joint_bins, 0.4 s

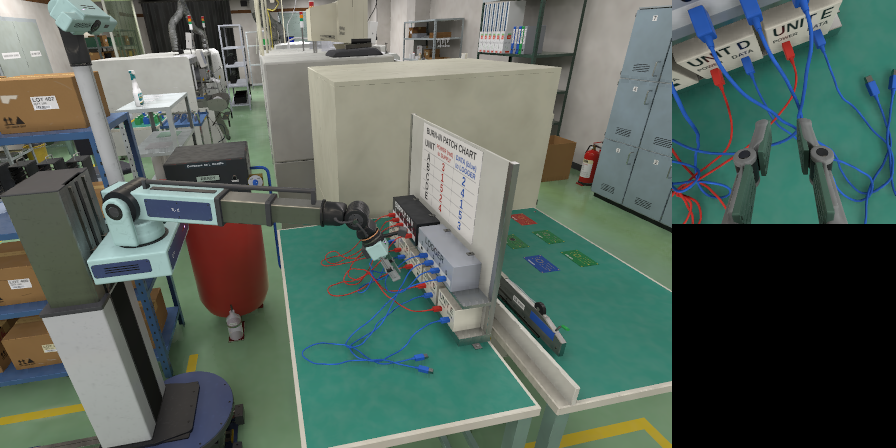R joints 19 88 132 132 1 -57 -1, 843 -274 178, 48 -16 -86, -32 -95 0, 24. Torso joints 715. Base. Camera 505 -1264 861, 14 89 -44, 98 -18 -4

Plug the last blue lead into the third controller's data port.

150 121 137 137 129 135 124 64 128 128 128 128
